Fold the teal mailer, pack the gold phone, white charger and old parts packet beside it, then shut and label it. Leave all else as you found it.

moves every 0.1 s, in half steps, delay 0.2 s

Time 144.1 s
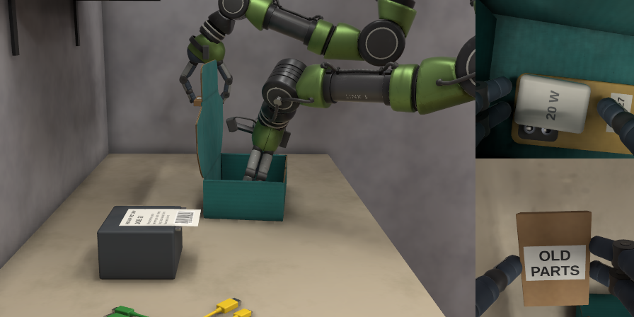C513 R481545606500599514600500502053t500465645i512536647m488535647e581511581 L506580528469595502505500600072t500545645i512456647m488455646e596515466

L502424498
hold
hold
hold
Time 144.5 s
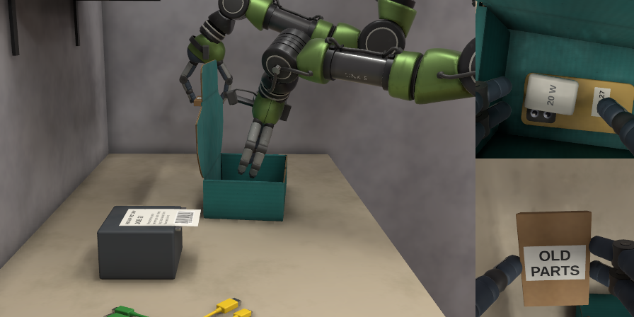C513 R481545606500599514600500502053t500465645i512536647m488535647e581511581 L506566528469595502505500600072t500545645i512456647m488455646e597515466

hold
hold
R512494496500494502500 L500490490504506508500t500496500i500504500m500504500
R524492493500486502500 L499482480508514514500t500488500i500512500m500512500
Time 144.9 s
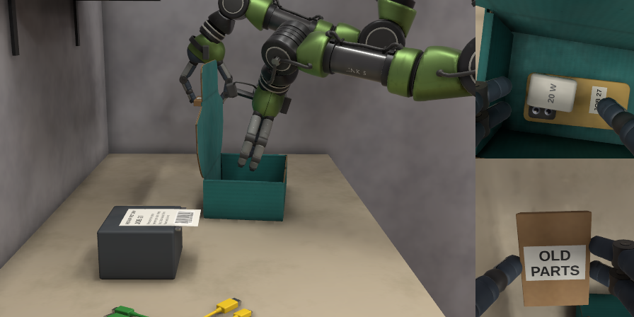C513 R481545606500599514600500502053t500465645i512536647m488535647e581511581 L506564528470595502505500600072t500545645i512456647m488455646e597515466

R538490487502478502500 L497476466511520522500t500488500i500512500m500512500
R549488483502472502500 L493472454513524528500t500488500i500512500m500512500
R557486478500468502500 L492470442517528533500t500489500i500511500m500512500
R563486476500464502500 L488470434517530535500t500497500i500503500m500502500
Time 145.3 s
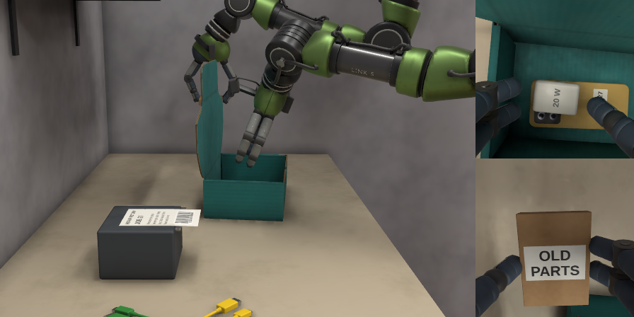C513 R484544605498599514600501510053t500465645i512536647m488535647e584512581 L505561525462592508512497599052t500535645i512466647m488465646e600515464

R567486470500460502500 L486472428519530537500t500498500i500503500m500502500
R569486466500456502500 L484472423519530539500t500499500i500502500m500501500
R567488460500454502500 L482474421519530539500t500494499i500505499m500505499
R565490454502452502500 L478474421519528541500t500499500i500501500m500501500
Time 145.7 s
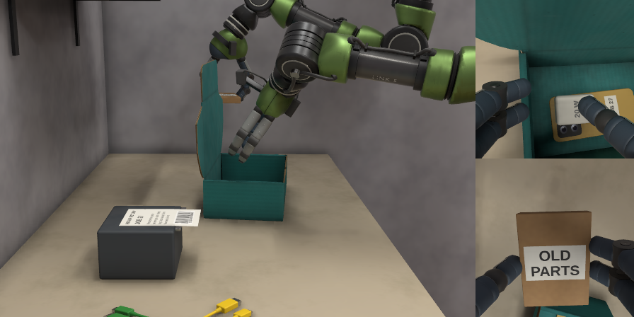C513 R494542601494599513596502529053t500465645i512536647m488535647e593514579 L503557515449582524529491595040t500529645i512472647m488471647e609514463

R562496446502450502500 L474476423519528541500t500496499i500503499m500503499
R556500438502450502500 L470476425519528541500t500500501i500501500m500501500
R548506431500450500500 L466478431519528541500t500498500i500502500
R540510425500448500500 L462478437519528539500t500495499i500504500m500504500
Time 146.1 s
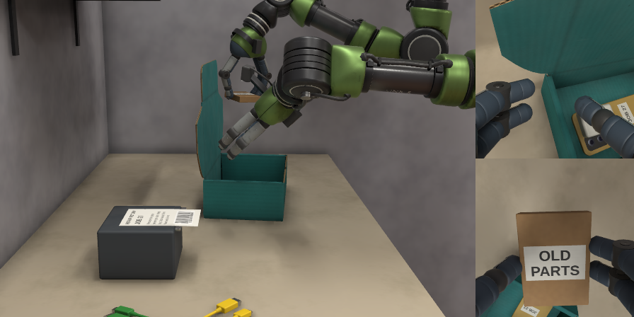C513 R504541593489599512584503554053t500465645i512536647m488535647e603515577 L499553503438567541547489588033t500525645i512476646m488474646e612514466

R532514419500448500500 L456478447521528539500t500501500i500499500m500501500
R529518417502448500500 L453480455521528539500
R523522415502448500500 L453482465519528539500m500499501
R519526413500450500500 L453482471517528537500
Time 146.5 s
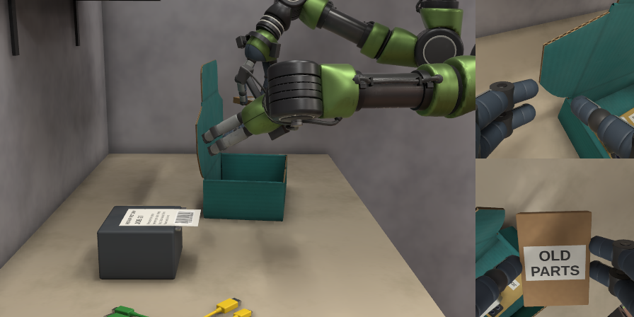C513 R510543581486599509566503575053t500465645i512536647m488535647e610515576 L492549493433547558562492578029t500523645i512477646m488477646e603515467

R513530414500450500500 L459482479515524532500
R509534414500452498500 L464484485513520526500
R504538418500452498500 L478490491510514516500
R498544422500456498500
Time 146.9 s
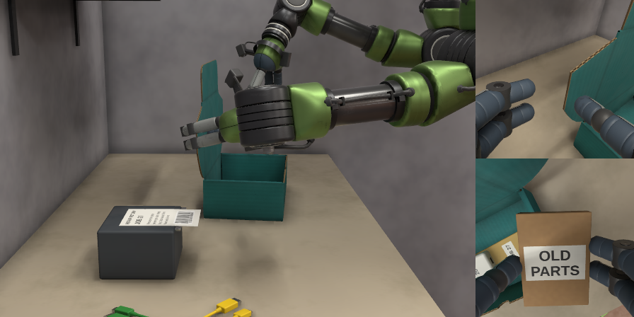C513 R513547567484598506542501591053t500465645i512536647m488534647e613515576 L485546489436528571574498567033t500525645i512475646m488476647e590515464

R492548430500458498500 L498496500
R488554438500462496500
R486560448500468496500
R483568457500476496500
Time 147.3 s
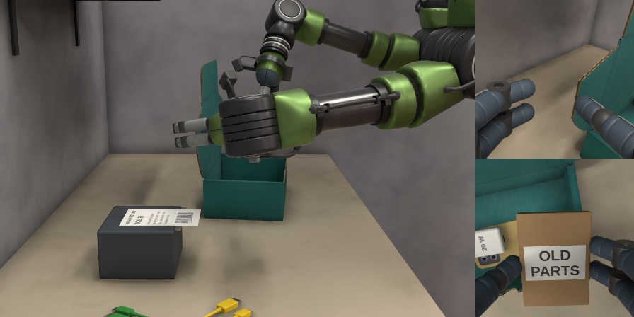C513 R512554555484599503519500598053t500465645i512536647m488534647e610515576 L483545488438522575577500564033t500525645i512475646m488476647e584514462

R489578474500484498500
R494586486
R500590496
R502584500
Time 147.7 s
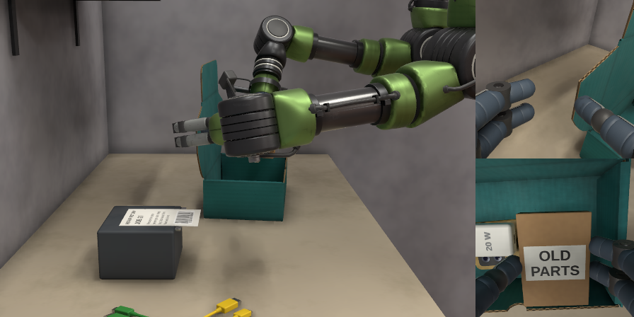C513 R509566549486599501506499600053t500465645i512536647m488534647e604515575 L482545488438522575577500564033t500525645i512475646m488476647e584514462

R502570500
R502554500
R502538500
R502526502
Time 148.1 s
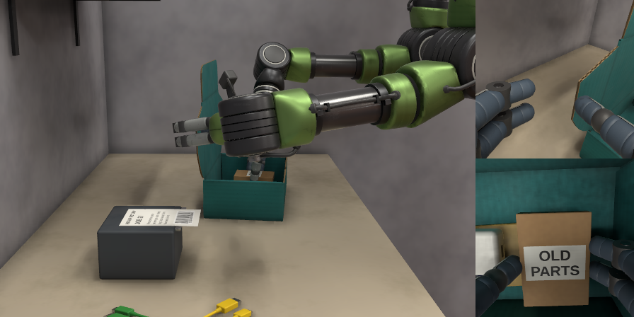C513 R509579548486599501505500600053t500465645i512536647m488534647e604515575 L483545488438522575577500564033t500525645i512475646m488476647e584514462

R502516502
R502510502
R502506500
R502502500
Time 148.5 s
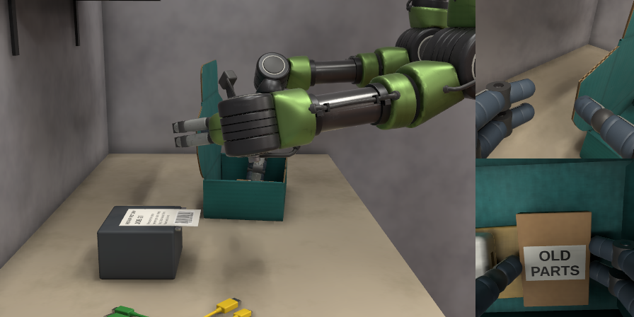C513 R509583548486599501505500600053t500465645i512536647m488534647e603515575 L483545488438522575577500564033t500525645i512475646m488476647e584514462

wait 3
Rt500505500i500494499m500495499
Rt500502500i500498500m500498500
Rt500499500i500501500m500501500
Rt500498500i500503500m500503500
Rt500497500i500504500m500504500
Rt500496500i500504500m500505500
Rt500493500i500505500m500508500
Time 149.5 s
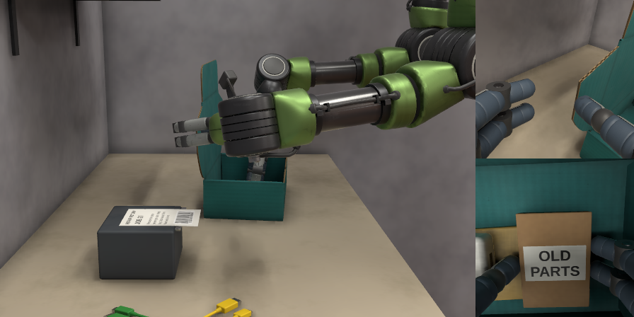C513 R509584548486599501505500600057t500463645i512538646m488536647e603515575 L483545488438522575577500564033t500525645i512475646m488476647e584514462

Rt500492500i500503500m500508500
Rt500493500m500508499
Rt500495500
hold
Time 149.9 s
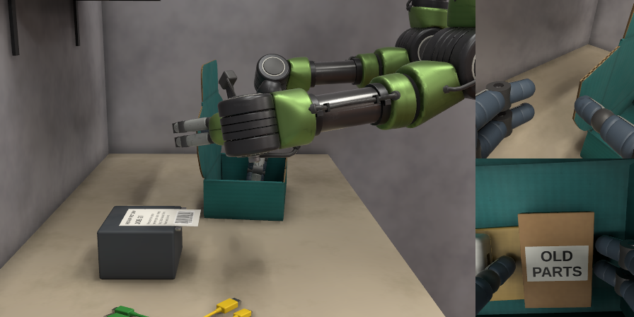C513 R509584548486599501505500600068t500457645i512542646m488542647e603515575 L483545488438522575577500564033t500525645i512475646m488476647e584514462

R502490502
R502478500
R502454500t500502500m500501500
R502432500t500503500m500499500
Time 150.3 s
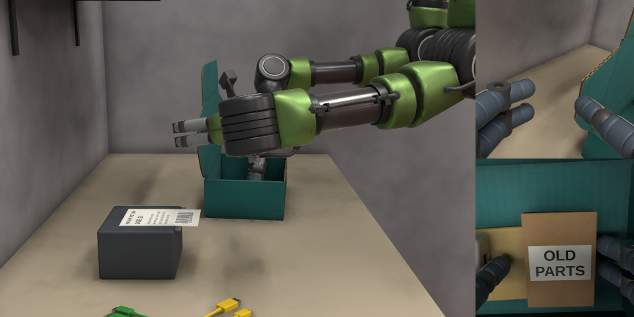C513 R509583548486599501505500600073t500453645i512542646m488545646e603515575 L483545488438522575577500564033t500525645i512475646m488476647e584514462

R502412500m500497500
R502400502500498502500t500504500i500496500m500495500
R504400504504488510500t500511500i500488500m500488500
R504408508507476518500t500512500i500488500m500488500
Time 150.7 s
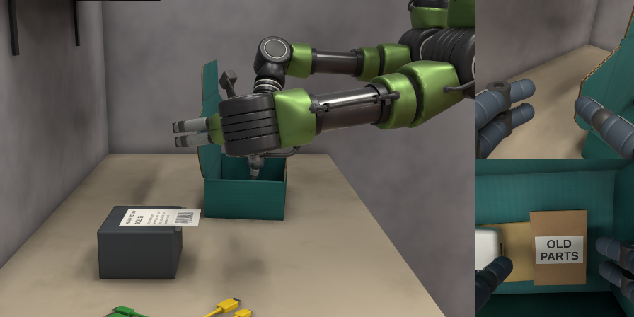C513 R509573548485599501505500600070t500456645i512542646m488544646e604515575 L483545488438522575577500564033t500525645i512475646m488476647e584514462

R506422512511468526500t500512500i500488500m500488500
R506432516513462530500t500512500i500489500m500488500
R505444520513462530500t500505500i500495500m500489500
R505452522513460532500t500505500i500495500m500496500
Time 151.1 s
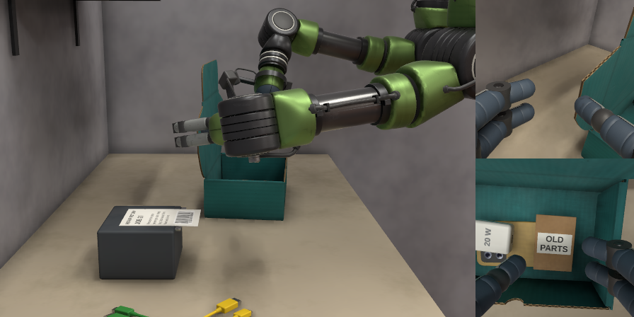C513 R509558549475597502493496600045t500468645i512530647m488532646e607515576 L483545488438522575577500564033t500525645i512475646m488476647e584514462

R503458524513460532500t500504500i500497500m500496500
R505464528513460532500t500504499m500499500
R503466530513462532500t500502500m500498500
R505468530513462532500t500503500i500498500
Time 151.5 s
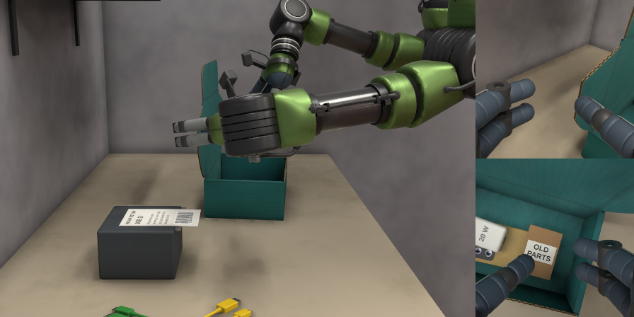C513 R509551553458591502473486595031t500475645i512524647m488524646e612515576 L483545488438522575577500564033t500525645i512475646m488476647e584514462

R503468532515462532500t500499500i500499500m500501500
R503470532515462532500t500499500m500499500
R503468532515462532500t500499500i500501500
R503470532513462532500
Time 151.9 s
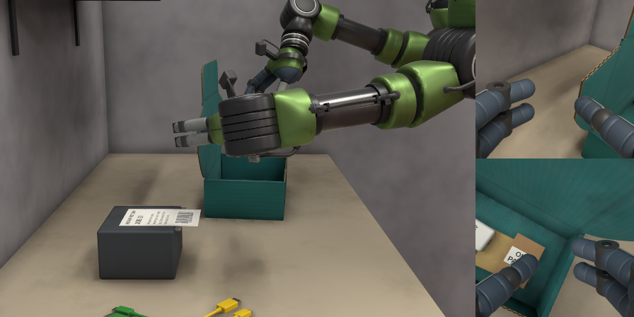C513 R509545558442582497457473586028t500477645i512522647m488523646e618514576 L483545488438522575577500564033t500525645i512475646m488476647e584514462

R503468532513460532500
R503466532515460532500
R503464532515460532500
R503464530515462532500
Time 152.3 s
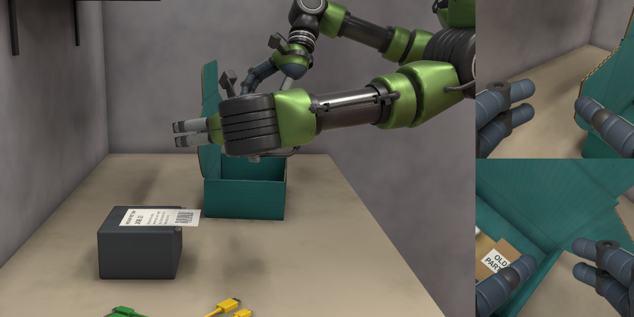C513 R509540563430570489446458573029t500476645i512523647m488522646e622514575 L483545488438522575577500564033t500525645i512475646m488476647e584514462

R503464530515462532500
R503462528515460530500
R503460528515460530500
R501458526513460530500
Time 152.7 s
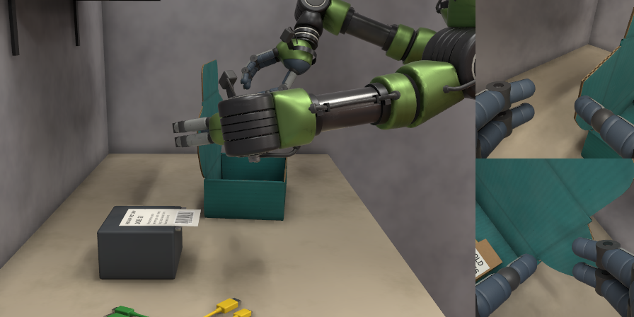C513 R509534567422558478441442556029t500476645i512523647m488522646e624513573 L483545488438522575577500564033t500525645i512475646m488476647e584514462

R501458526513460532500
R499458526513460532500
R499458524515460532500
R499460524515462532500
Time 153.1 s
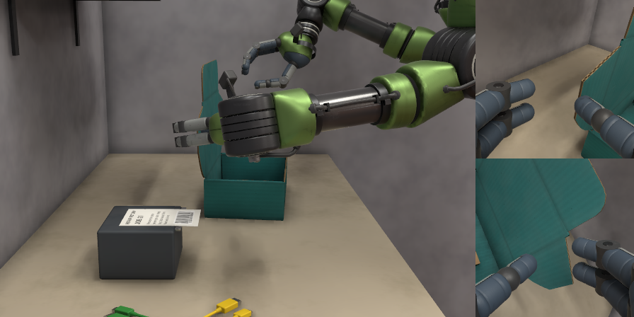C513 R509528571419547464441429538029t500476645i512523647m488522646e622514571 L483545488438522575577500564033t500525645i512475646m488476647e584514462

R501460522515462530500
R501464520515460530500
R500466516513460530500
R500472512513462528500
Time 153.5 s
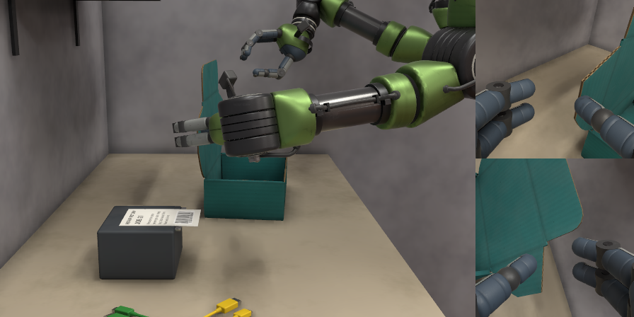C513 R509521575422536450449417520029t500476645i512523647m488522646e618514571 L483545488438522575577500564033t500525645i512475646m488476647e584514462

R500480508509472520500
R502488504506484512500
hold
hold
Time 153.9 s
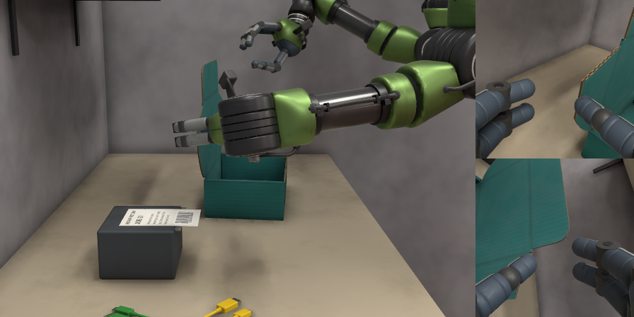C513 R508517576428529437459409505029t500476645i512523647m488522646e613515573 L482545489438522575577500564033t500525645i512475646m488476647e584514462

hold
R502500500
R496500496
R467496475500500496500
R433492450500500492500
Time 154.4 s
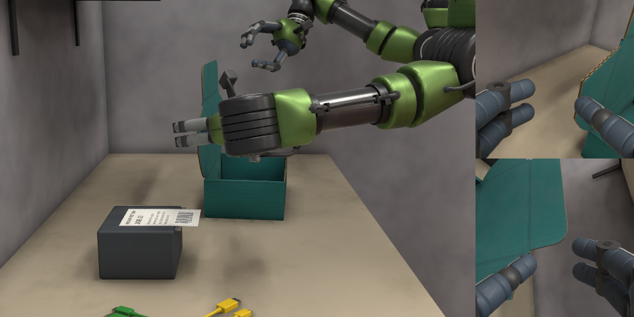C513 R508516576428529436460408504029t500476645i512523647m488522646e612515574 L483545488438522575577500564033t500525645i512475646m488476647e584514462

R412494425498500488500
R409502411498500488500
R425520410498500488500
R446536418498500488500
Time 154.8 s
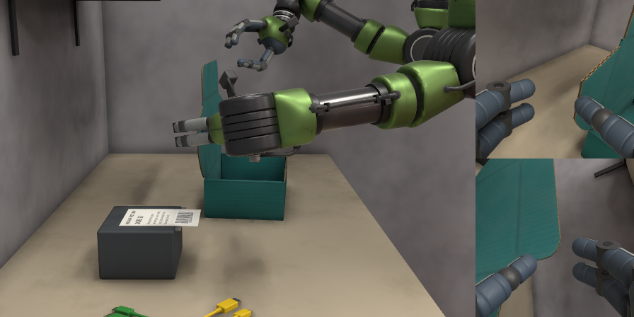C513 R498516568430532436456410504029t500476645i512523647m488522646e606515577 L483545489438522575577500564033t500525645i512475646m488476647e584514462

R472548437498500488500
R487550458498500488500t500503500i500496500m500497500
R503544476500500494500t500504500i500495500m500496500 L502498500
R510534488500500500500t500504500i500499500
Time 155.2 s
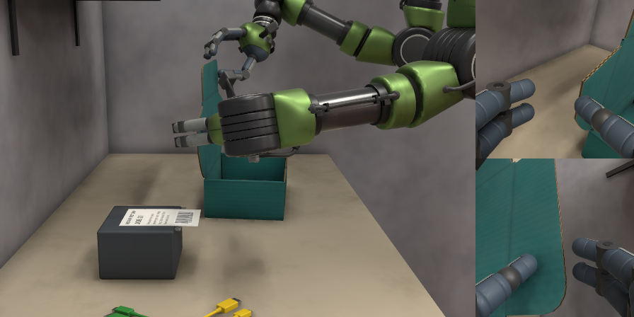C513 R489522556432536436450414505029t500476645i512523647m488522646e599514578 L482545488438522575577500564033t500525645i512475646m488476647e584514462

R518530495t500499500i500499499m500496500
R518522497502500506500m500496500
R520520497502500506500
R522518499502500506500m500496500
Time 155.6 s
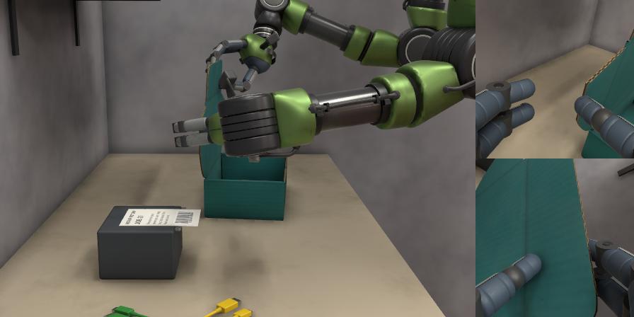C513 R491527554433536436449414505024t500479645i512523647m488518646e601515577 L482545488438522575577500564033t500525645i512475646m488476647e584514462

R520518499500500506500m500496500
R520520499500500510500m500496500
R516518498501500520500i500499500m500496500
R514518498503500534500i500499500m500501500
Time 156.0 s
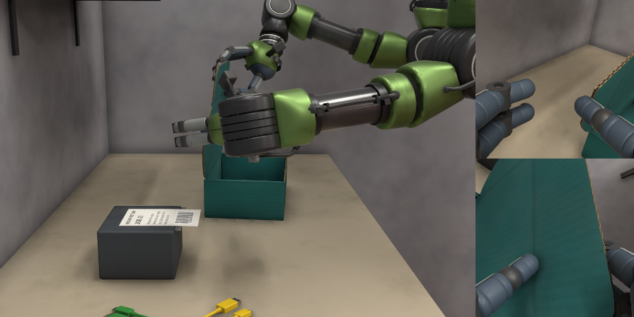C513 R493530553431534436452413505024t500477645i512524647m488513646e606515576 L482545488438522575577500564033t500525645i512475646m488476647e584514462

R512518498505500542500t500509497i500492498m500494498
R510520500505500548500t500518493i500485495m500486494
R506520500504502550500t500525489i500479493m500480491
R504522500504502550500t500519491i500482494
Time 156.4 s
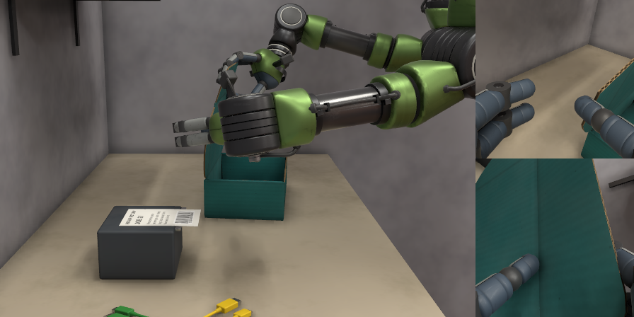C513 R495532553427523436468405503021t500480644i512523646m488513646e614515575 L483545488438522575577500564033t500525645i512475646m488476647e584514462

R502520500504502552500t500513494i500484495m500488496
R504520500506500552500t500512495
R504520500506502552500
R502520500506502552500i500484494m500488495
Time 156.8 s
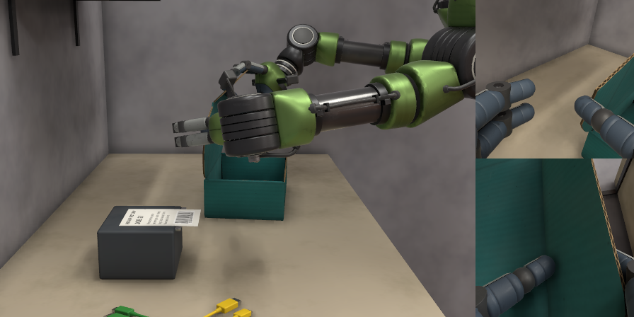C513 R496534553423504436494400501001t500492640i512516644m488504643e622514573 L482545488438522575577500564033t500525645i512475646m488476647e584514462

R500522500504502550500m500487494
R500524502504500550500
R498524502506500550500t500509496i500483494
R496526502506502550500m500486493
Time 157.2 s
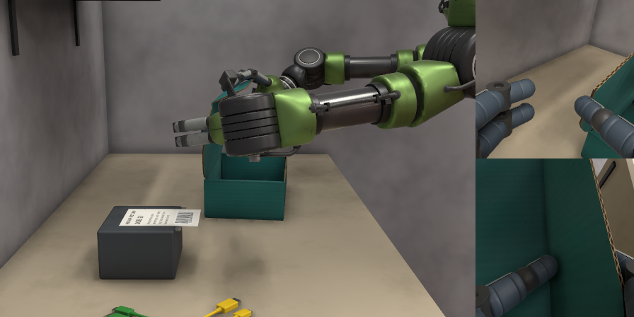C513 R496536553425483436523403498000t500494640i512516645m488505644e625513573 L483545488438522575577500564033t500525645i512475646m488476647e583514462

R494526502506502550500i500483493m500485492
R494528502507502548500t500507497m500484492
R492526502507502548500t500506498
R492526502507502544500t500504498i500487495m500486493
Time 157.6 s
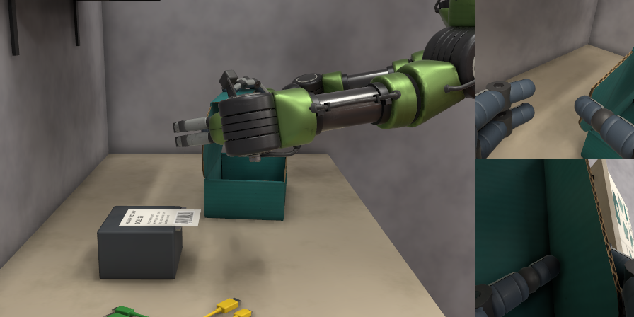C513 R495537553432464436549413496000t500496639i512515645m488506645e622514573 L483545488438522575577500564033t500525645i512475646m488476647e584514462

R498518502503502518500t500501499i500496499m500495498
R504508502500502490500t500499499i500502500m500499499
R508500504499500466500t500497500i500503500m500500499
R510492508497500456500t500495501i500503500m500500499
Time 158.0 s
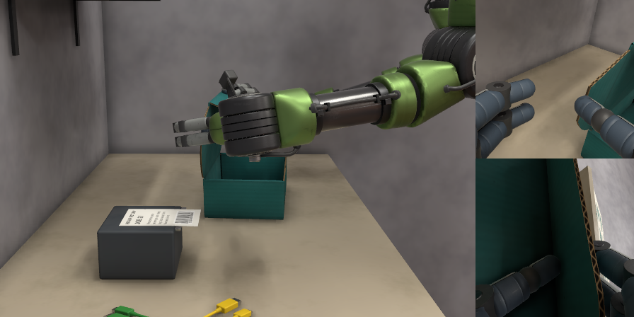C513 R494539553439454435564424494000t500497639i512516645m488510646e616515574 L483545488438522575577500564033t500525645i512475646m488476647e584514462

R509488518495500452500t500495501i500502499m500500498
R511486530496502450500t500491504i500502500m500507499
R513486548496502450500t500488505i500502500m500509499
R512486562495502452500t500485505i500502500m500509500
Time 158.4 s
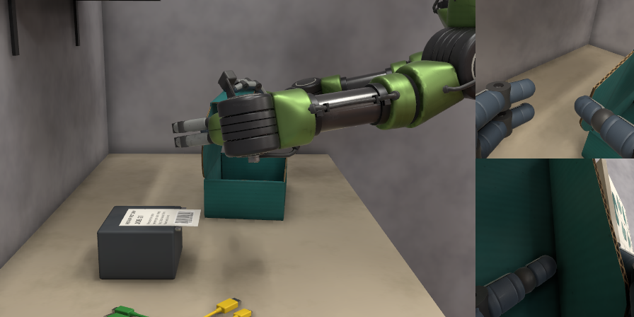C513 R495538554431467435546411496009t500492640i512523646m488514646e622514573 L482545488438522575577500564033t500525645i512475646m488476647e584514462

R508490554497502464500t500486504m500504501
Rt500489503
Rt500501500i500497499m500499500
Rt500511497i500493498m500495498
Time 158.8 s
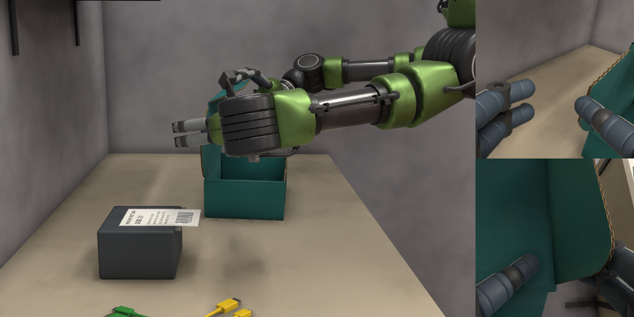C513 R497537563424484437523403498031t500476646i512527647m488522646e624513571 L482545488438522575577500564033t500525645i512475646m488476647e584514462

Rt500518494i500488497m500491497
Rt500515494i500488497m500491497
R504500504t500494502i500496501m500503502
R505498528498500492500i500498501
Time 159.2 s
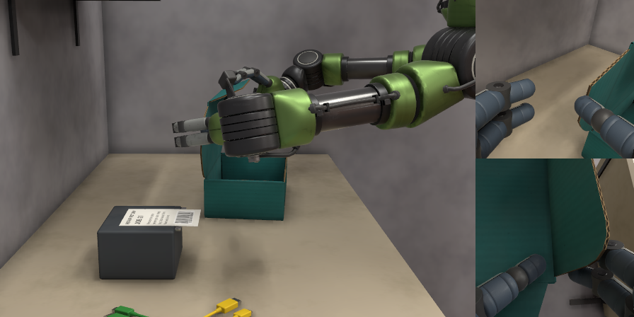C513 R497537563424485437521402498016t500487642i512524646m488516644e623513570 L482545488438522575577500564033t500525645i512475646m488476647e584514462

R510494558497500480500t500487504i500500501m500508502
R514490576491500468500t500492501i500501500m500506500
R516490577485502462500m500504500
R518492565477504459500t500497500
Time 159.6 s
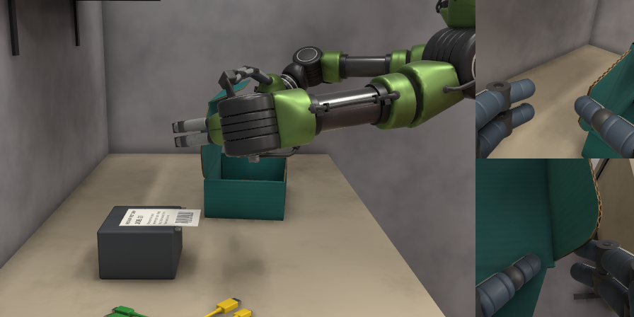C513 R497536569423489437515401499026t500478645i512523647m488521646e622514570 L482545488438522575577500564033t500525645i512475646m488476647e584514462

R518494553471506459500i500501500
R515496542469508461500
R509498532467508461500
R503500526465508463500
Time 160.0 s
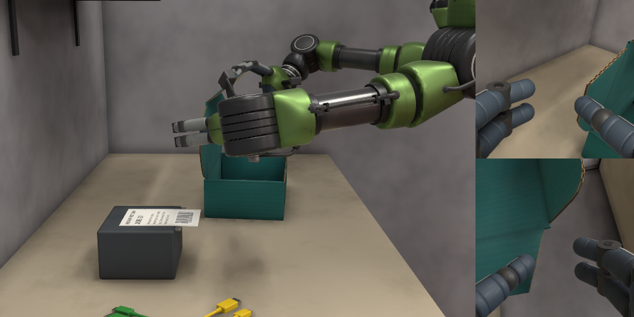C513 R500536579420499439492401511032t500475645i512524647m488524646e617514570 L482545488438522575577500564033t500525645i512475646m488476647e584514462

R497502520463508463500
R496504516463508465500
R494504514463508465500
R496506512463508465500
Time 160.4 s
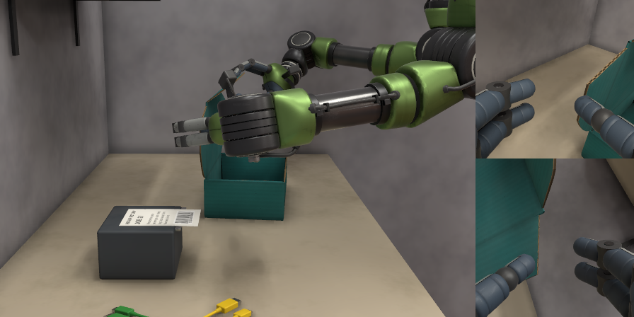C513 R500536583418505443473409531032t500475645i512524647m488524646e613515572 L482545488438522575577500564033t500525645i512475646m488476647e584514462

R498506510463510467500
R500506508463510467500
R502508508463508465500
R502510508463508465500
